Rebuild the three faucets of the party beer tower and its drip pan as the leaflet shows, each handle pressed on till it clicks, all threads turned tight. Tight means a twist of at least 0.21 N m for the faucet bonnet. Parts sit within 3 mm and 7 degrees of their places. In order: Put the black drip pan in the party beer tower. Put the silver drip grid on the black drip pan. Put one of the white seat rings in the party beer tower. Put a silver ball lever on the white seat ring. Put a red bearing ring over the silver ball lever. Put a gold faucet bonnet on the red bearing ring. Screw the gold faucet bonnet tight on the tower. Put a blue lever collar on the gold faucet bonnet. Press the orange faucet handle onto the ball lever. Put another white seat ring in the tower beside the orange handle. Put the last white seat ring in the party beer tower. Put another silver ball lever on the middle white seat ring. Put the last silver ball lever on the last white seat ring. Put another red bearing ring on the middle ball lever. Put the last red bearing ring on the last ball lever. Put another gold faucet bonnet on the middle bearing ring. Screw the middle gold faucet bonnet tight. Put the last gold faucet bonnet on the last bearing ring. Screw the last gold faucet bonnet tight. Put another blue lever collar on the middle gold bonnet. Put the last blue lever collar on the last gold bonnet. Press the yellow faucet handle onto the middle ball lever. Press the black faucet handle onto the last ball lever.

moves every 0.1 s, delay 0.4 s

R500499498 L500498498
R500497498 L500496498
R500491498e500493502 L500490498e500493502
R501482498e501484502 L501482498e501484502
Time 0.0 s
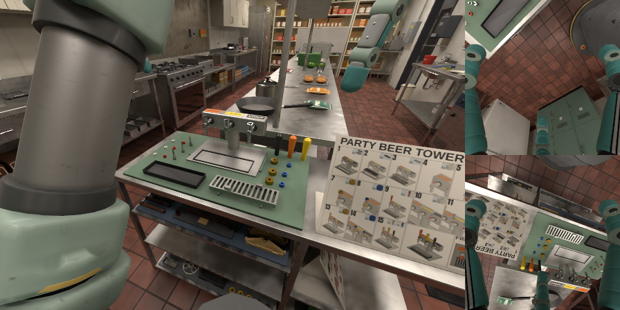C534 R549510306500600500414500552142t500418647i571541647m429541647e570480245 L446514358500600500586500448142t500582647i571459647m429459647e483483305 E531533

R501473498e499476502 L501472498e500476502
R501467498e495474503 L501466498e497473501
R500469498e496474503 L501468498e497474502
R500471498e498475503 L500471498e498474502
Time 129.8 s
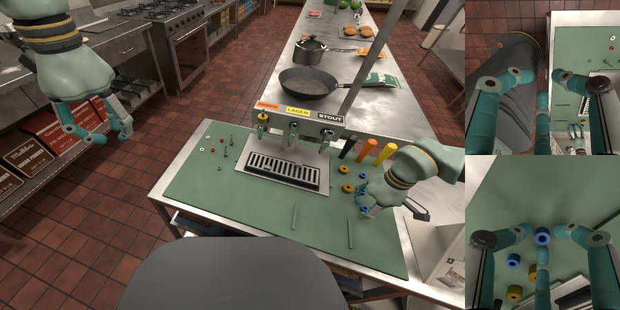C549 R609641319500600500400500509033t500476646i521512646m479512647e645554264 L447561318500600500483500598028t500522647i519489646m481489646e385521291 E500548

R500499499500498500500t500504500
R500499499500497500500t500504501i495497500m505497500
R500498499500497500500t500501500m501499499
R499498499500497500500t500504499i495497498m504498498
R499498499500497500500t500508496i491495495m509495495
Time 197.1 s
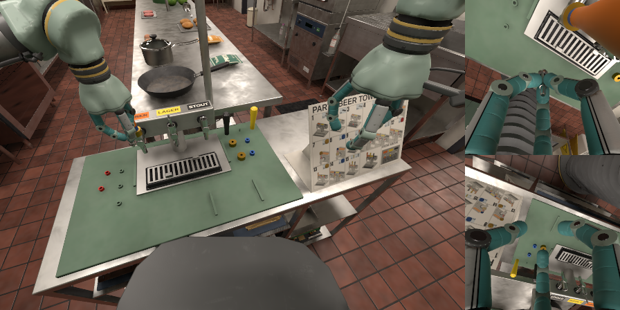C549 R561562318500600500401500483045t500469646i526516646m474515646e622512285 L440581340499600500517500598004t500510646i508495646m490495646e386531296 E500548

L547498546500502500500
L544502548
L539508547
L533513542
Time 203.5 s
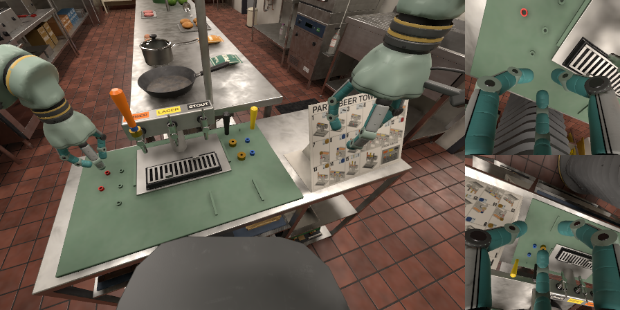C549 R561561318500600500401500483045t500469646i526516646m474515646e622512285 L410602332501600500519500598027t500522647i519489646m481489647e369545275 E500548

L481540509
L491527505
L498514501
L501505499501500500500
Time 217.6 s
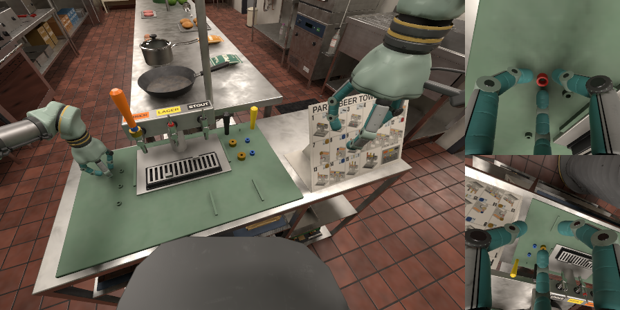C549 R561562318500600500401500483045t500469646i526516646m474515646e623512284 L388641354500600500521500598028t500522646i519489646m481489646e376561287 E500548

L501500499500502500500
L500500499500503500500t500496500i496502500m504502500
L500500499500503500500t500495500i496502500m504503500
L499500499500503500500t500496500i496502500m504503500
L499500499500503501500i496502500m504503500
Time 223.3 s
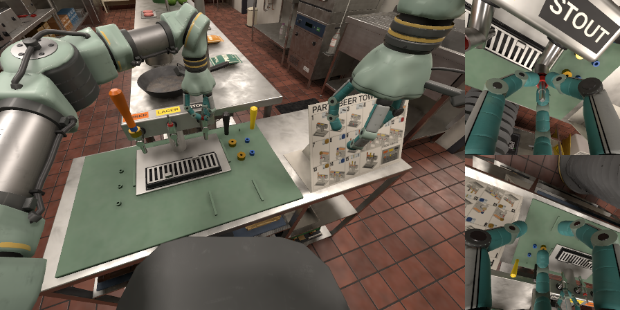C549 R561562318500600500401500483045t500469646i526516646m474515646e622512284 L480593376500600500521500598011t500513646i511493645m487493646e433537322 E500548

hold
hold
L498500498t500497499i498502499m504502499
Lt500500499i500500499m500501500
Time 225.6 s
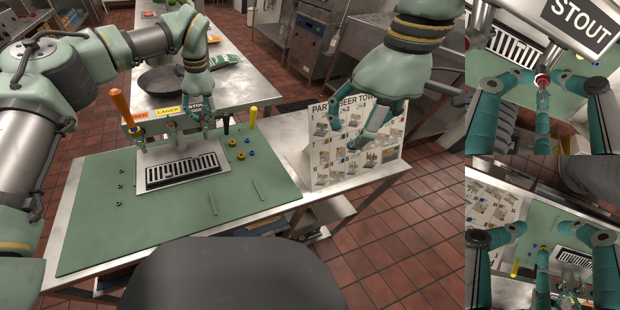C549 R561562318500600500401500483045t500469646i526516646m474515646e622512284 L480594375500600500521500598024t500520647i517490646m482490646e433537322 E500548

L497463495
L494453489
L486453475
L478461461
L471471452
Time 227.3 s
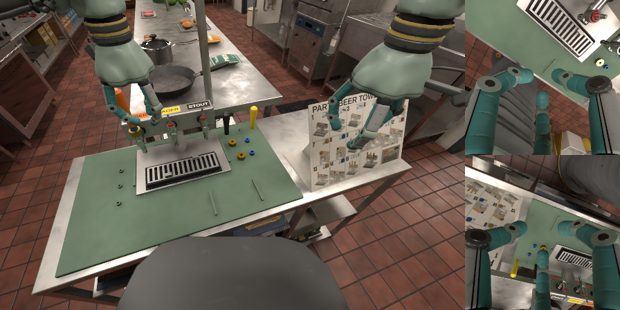C549 R561561318500600500401500483045t500469646i526516646m474515646e622512284 L455564333500600500501500600028t500522647i519489646m481489646e395521300 E500548

hold
L500499498499500500500
hold
hold
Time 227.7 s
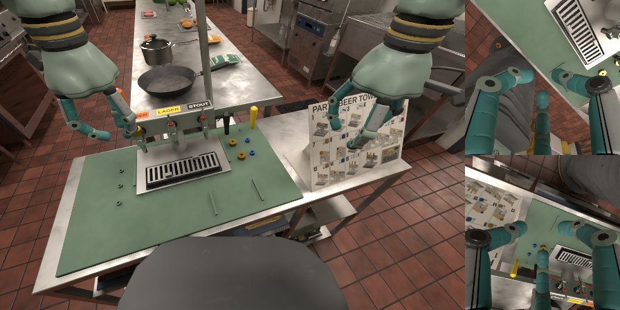C549 R561561318500600500401500483045t500469646i526516646m474515646e622512285 L447561320500600501483500599028t500522647i519489646m481489646e386522291 E500548

hold
hold
hold
L501498499
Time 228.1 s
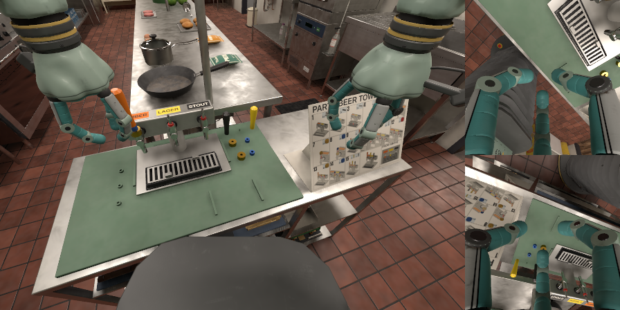C549 R561561318500600500401500483045t500469646i526516646m474515646e622512285 L447561318500600500483500598028t500522647i519489646m481489646e385521290 E500548

hold
hold
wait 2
B500500506
B500500517
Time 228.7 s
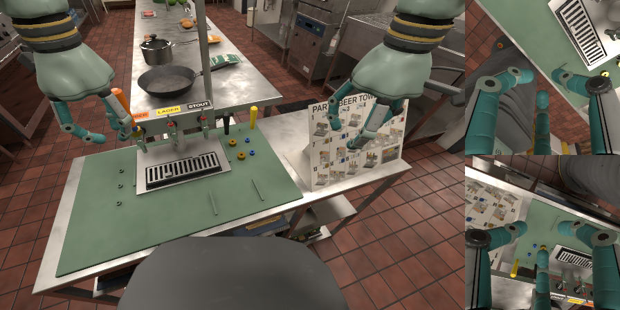C549 R561561318500600500401500483045t500469646i526516646m474515646e622512285 L447561318500600500483500598028t500522647i519489646m481489646e385521291 E500548

B500500531
B500500544
B500500555
B500500565
B500500572
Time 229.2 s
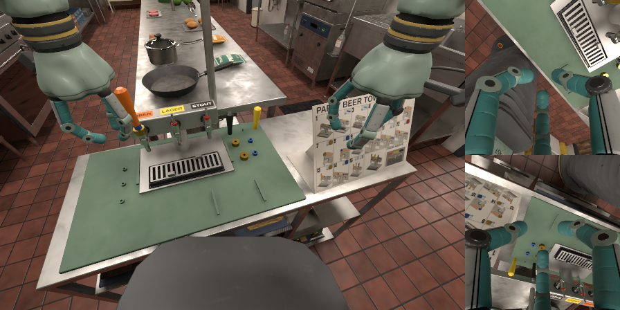C549 R561561318500600500401500483045t500469646i526516646m474515646e622512283 L447561318499600500483500598028t500522647i519489646m481489646e386521292 E500548

B500500577
B500500580
B500500581
B500500578
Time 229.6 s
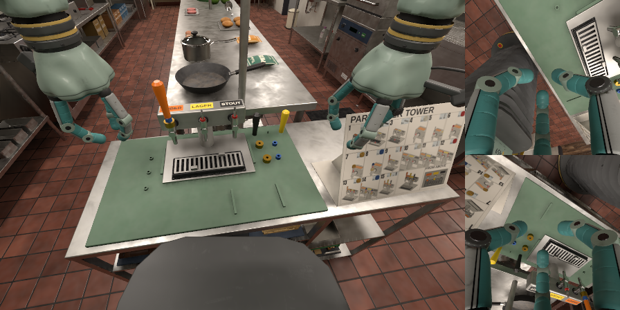C549 R561561318500600500401500483045t500469646i526516646m474515646e624512281 L447561318500600500483500598028t500522647i519489646m481489646e387521294 E500548

B500500574
B500500567
B500500559
B500500548
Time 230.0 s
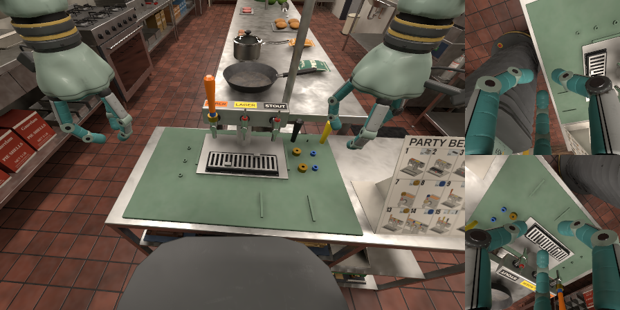C549 R561561318500600500401500483045t500469646i526516646m474515646e624512281 L447561318500600500483500598028t500522647i519489646m481489646e387521294 E500548

B500500536
B500500523
B500500511
hold
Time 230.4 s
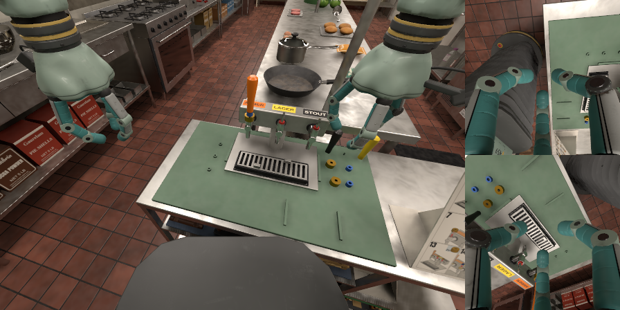C549 R561561318500600500401500483045t500469646i526516646m474515646e623512282 L447561318500600500483500598028t500522647i519489646m481489646e387521293 E500548

hold
R506506501
R511515504
R521529508
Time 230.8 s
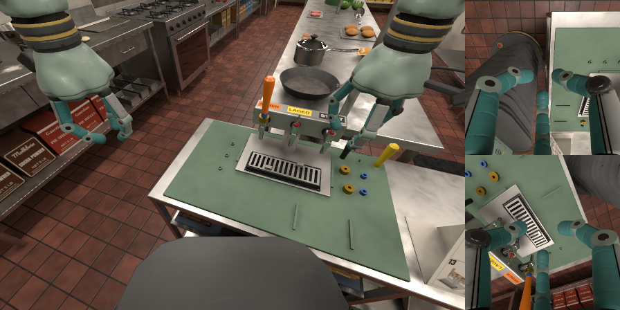C549 R561561318500600500401500483045t500469646i526516646m474515646e622512285 L447561318500600500483500598028t500522647i519489646m481489646e386521291 E500548

R529540512
R535548514500496500500
R537550515500491500500
R537550515500483500500
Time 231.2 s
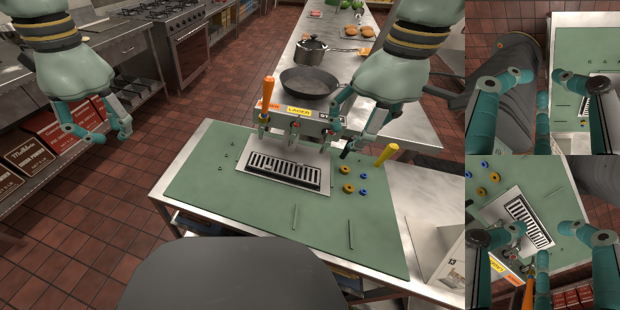C549 R563564319500600500401500483045t500469646i526516646m474515646e623513284 L447561318500600500483500598028t500522647i519489646m481489646e386521291 E500548

R536550515501476500500
R536550515501472499500
R535550515501470499500
R535550515501470499500e508521496
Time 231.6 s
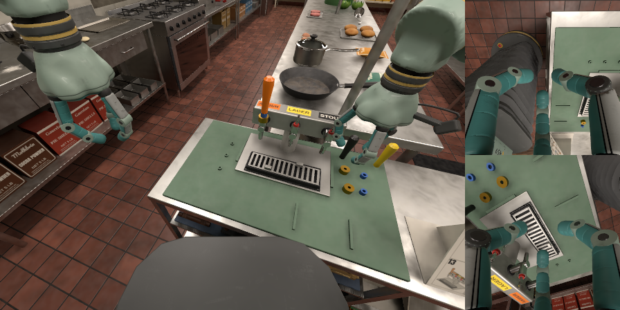C549 R575581325500600499403500477045t500469646i526516646m474515646e630524282 L447561318500600500483500598028t500522647i519489646m481489646e385521290 E500548

R535551514501470500500e507520496
R535552514501471500500
R533552513500473500500
R528550511500481500500
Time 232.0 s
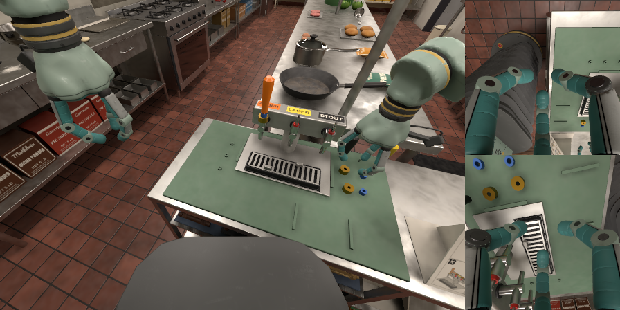C549 R587598330500600499415500447045t500469646i526516646m474515646e635533280 L447561318500600500483500598028t500522647i519489646m481489646e385521291 E500548

R523547509
R514537505501496499500
R507526502501499499500
R501513500
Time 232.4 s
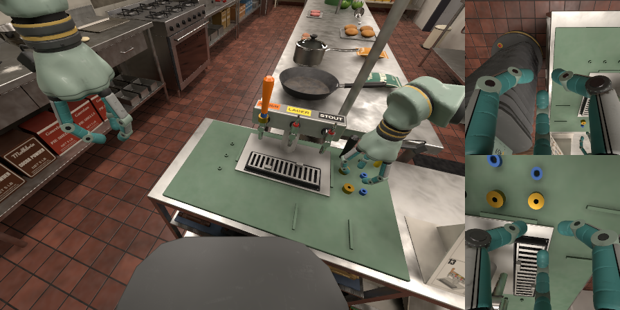C549 R599617335500600499438499422045t500469646i526516646m474515646e637541278 L447561318500600500483500598028t500522647i519489646m481489646e385521291 E500548

hold
hold
hold
hold
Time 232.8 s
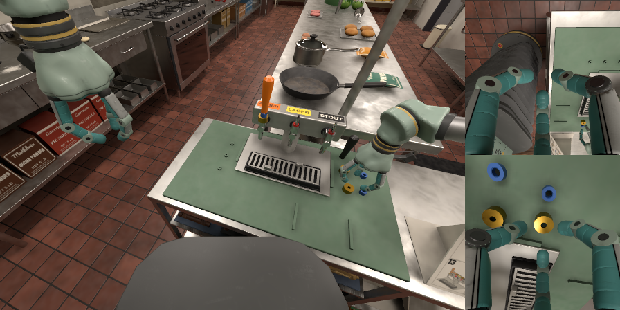C549 R604630337500600499443500418045t500469646i526516646m474515646e637547280 L447561318500600500483500598028t500522647i519489646m481489646e385521290 E500548

hold
R499498499
R498498499
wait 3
R499502498
R499507497
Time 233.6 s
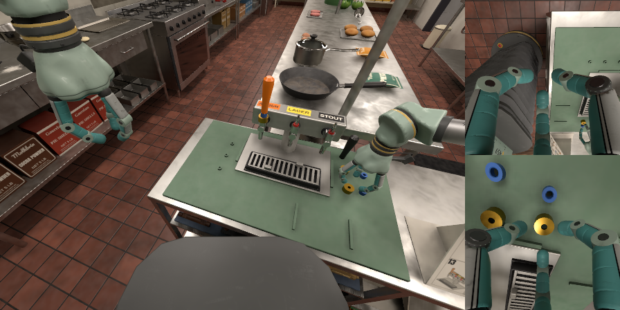C549 R604631337501600500442500418045t500469646i526516646m474515646e637547280 L447561318500600500483500598028t500522647i519489646m481489646e385521290 E500548

R499513497
R499517498
R499518499
R499517499
R499513499
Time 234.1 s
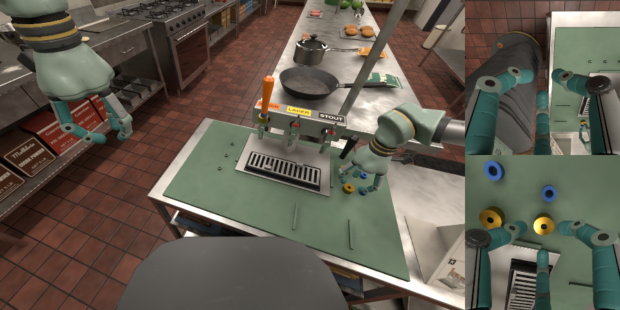C549 R604631337501600500442500418045t500469646i526516646m474515646e637548280 L447561318500600500483500598028t500522647i519489646m481489646e385521291 E500548

R499508499
hold
R500500499
R500499499
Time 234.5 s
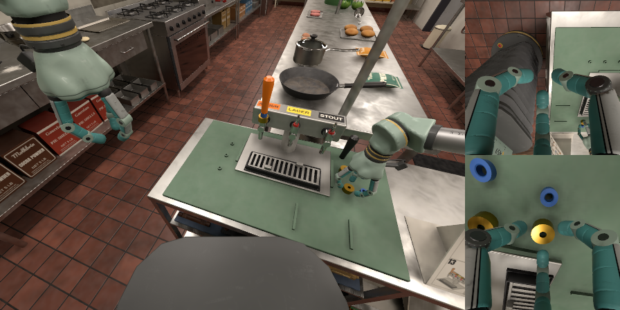C549 R603638337501600499442500418045t500469646i526516646m474515646e636551281 L447561318500600500483500598028t500522647i519489646m481489646e385521290 E500548

hold
hold
R499499499500499500500t500503500i497498500m502498500
R499498499500498500500t500510500i496497500m508495500
R499498499500497500500
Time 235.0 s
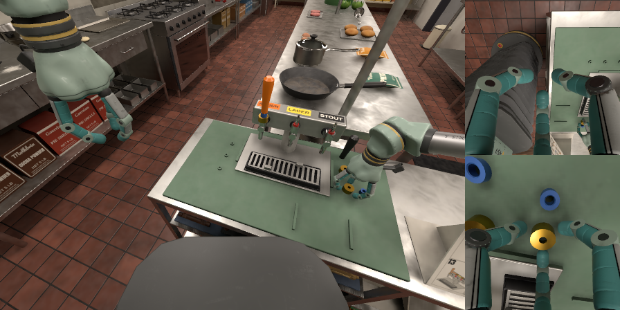C549 R603640337501600500442500418045t500469646i526516646m474515646e636552282 L447561318500600500483500598028t500522647i519489646m481489646e385521290 E500548

R500498499501497500500t500504500i496497500m503498500
R500499499500497500500i496498500m502498500
R500499499500497500500i496498500m499500500
R499499499500497500500t500503499i497498499m503498499
R499497499t500507498i494496497m507496497
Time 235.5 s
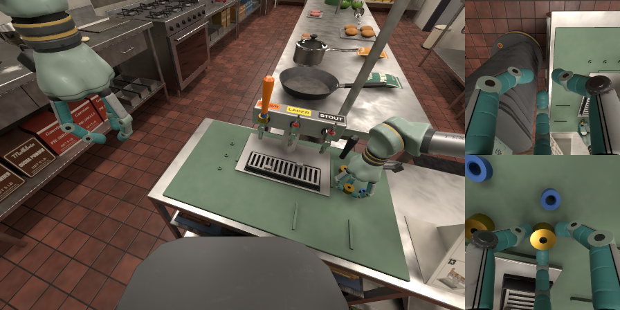C549 R603640337501600500444500417032t500478646i523513646m480512646e636552282 L447561318500600500483500598028t500522647i519489646m481489646e385521290 E500548

R499489499t500506498i495497497
R498477499500497500500i494497497m507496497
R491459498500482500500t500506498i492496497m508496497e499478499
R482445496500465500500i491495496m509496496e498470499
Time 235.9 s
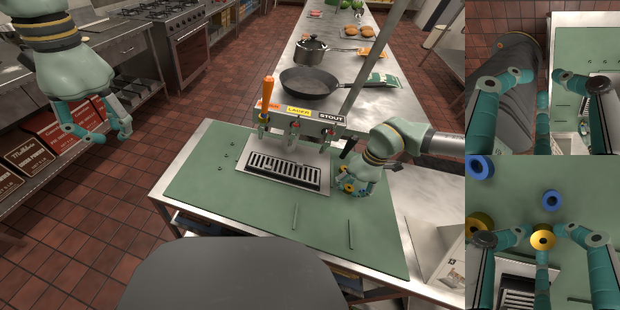C549 R603640337501600500447500415030t500477646i521512647m480511646e636552282 L447561318500600500483500598028t500522647i519489646m481489646e385521291 E500548

R473438496500450500500t500508497i490495496m510495496e494465503
R467437497500444500500t500508497i489494495m512494495e490464507
R463438501500442500500t500509496i488493494m513493494
R462439504499441500500
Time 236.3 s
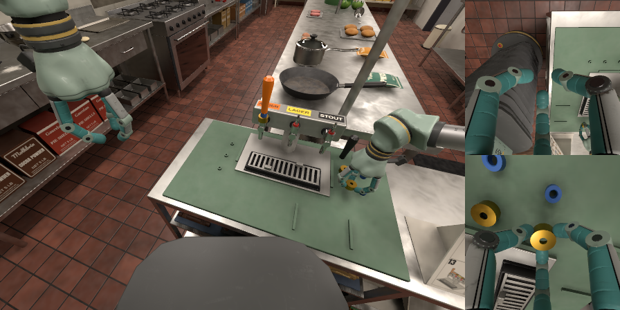C549 R602632337500600500457500410028t500479646i520512646m481510646e637549281 L447561318500600500483500598028t500522647i519489646m481489646e385521290 E500548

R460441509499441500500t500509496
R459442512499441500500
R458444517500441500500
R458446521500441500500
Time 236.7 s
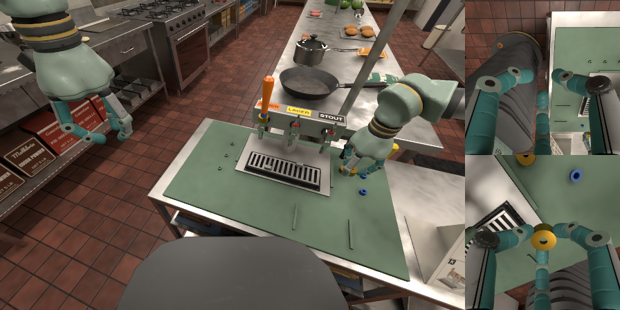C549 R591611337500600501521501402027t500479646i520512646m481510646e634537282 L447561318500600500483500598028t500522647i519489646m481489646e385521291 E500548

R458450527500440500500
R458454532500441500500
R458460539500445500500
R460469544500453501500
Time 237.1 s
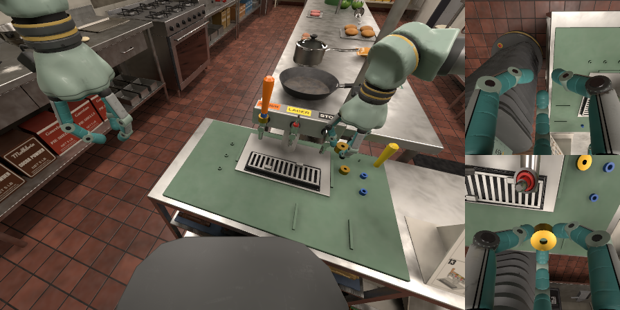C549 R577592341500600500579500439027t500479646i520511646m481511646e626524288 L447561318500600500483500598028t500522647i519489646m481489646e385521290 E500548

R465486545500469501500
R472503541
R483514527501496500500i488494495
R493517513
